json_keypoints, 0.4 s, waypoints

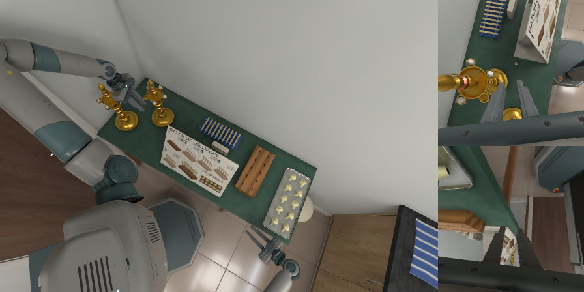R 515 -120 84, -31 76 -57, -92 -38 0, 26. L 180 635 313, 29 -15 -94, -48 -88 -1, 26. Base. Camera 284 30 1227, 19 29 -94, 93 -35 9
{"right": {"points": [552.6, -211.0, 152.8, 536.1, -111.1, 84.3, 493.6, -128.9, 84.2]}, "left": {"points": [145.5, 653.8, 426.3, 169.2, 615.3, 312.7, 191.4, 655.7, 313.0]}, "base": [0.0, 0.0, 0.000]}

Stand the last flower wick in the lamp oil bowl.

{"right": {"points": [552.9, -210.6, 152.7, 536.4, -110.8, 84.2, 493.8, -128.6, 84.1]}, "left": {"points": [184.7, 592.1, 387.1, 237.8, 559.5, 281.9, 246.0, 604.9, 282.1]}}
